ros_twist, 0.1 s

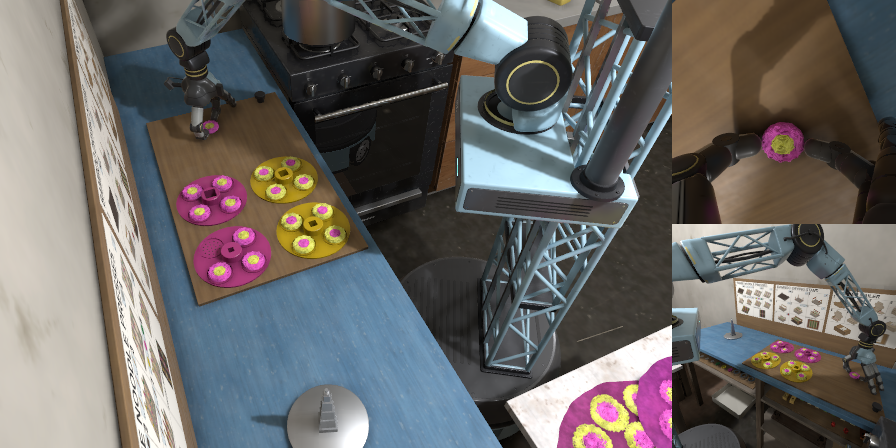R 851 -224 21, 0 -1 -100, -6 -100 1, 48, tips 0 -38 161, 30 116 164, 0 33 160, -30 115 165. Base. Camera 294 915 947, 11 -66 -75, -99 -15 -1

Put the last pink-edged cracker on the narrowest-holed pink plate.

twist: {linear: {x: -0.027, y: 0.067, z: 0.119}, angular: {x: 0.00, y: 0.00, z: 0.00}}
gripper: {position: 0.033}
thumb: {thumb_x: 0.000, thumb_y: 0.006, thumb_z: -0.015}
index: {index_x: 0.000, index_y: 0.000, index_z: 0.000}
middle: {middle_x: 0.000, middle_y: 0.000, middle_z: 0.000}
ring: {ring_x: 0.000, ring_y: 0.000, ring_z: 0.000}
cmd_vel: {linear: {x: 0.000, y: 0.000}, angular: {z: 0.00}}
